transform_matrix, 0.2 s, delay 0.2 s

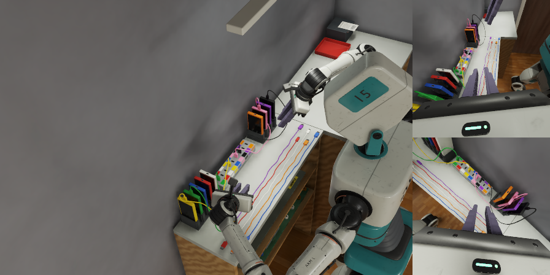R 451 -145 223, 43 14 -89, 54 -83 13, 24. L 422 204 215, 21 -80 -56, -96 -28 4, 19. Base. Camera -141 1035 1544, 44 -53 -72, -83 -55 -11
right matrix: 0.722 0.538 0.435 0.451 0.535 -0.833 0.141 -0.145 0.438 0.131 -0.889 0.223; gripper: 0.024
left matrix: 0.186 -0.960 0.211 0.422 -0.531 -0.279 -0.800 0.204 0.827 0.037 -0.562 0.215; gripper: 0.019
base: 0.000 0.000 0.000

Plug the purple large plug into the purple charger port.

right matrix: 0.496 0.832 0.249 0.455 0.834 -0.536 0.132 -0.260 0.243 0.142 -0.959 0.197
left matrix: 0.438 -0.829 0.346 0.423 -0.668 -0.558 -0.492 0.232 0.601 -0.016 -0.799 0.230
